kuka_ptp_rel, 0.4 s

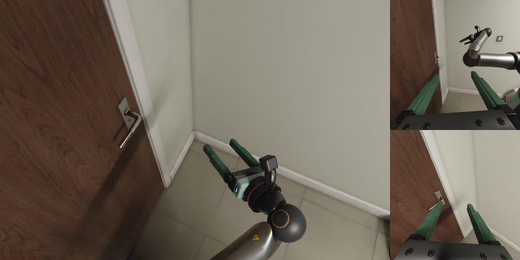R joints 91 -17 52 131 132 95 -43, 398 -508 1210, 76 -54 -36, -64 -69 -32, 61. L joints 45 43 -17 124 -71 59 -15, 386 56 1171, 16 -98 -12, -98 -18 10, 80. Torso joints 310. Camera 323 -220 1847, 21 -42 -88, -90 -43 -1

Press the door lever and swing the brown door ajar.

R: PTP_REL {A1 -5.71, A2 0.13, A3 4.66, A4 -13.37, A5 5.07, A6 -5.19, A7 21.96}
R: GRIP(54.0)
L: PTP_REL {A1 -0.25, A2 0.05, A3 0.11, A4 0.06, A5 0.06, A6 -0.03, A7 -0.17}
SET_torso({t1 0.8})
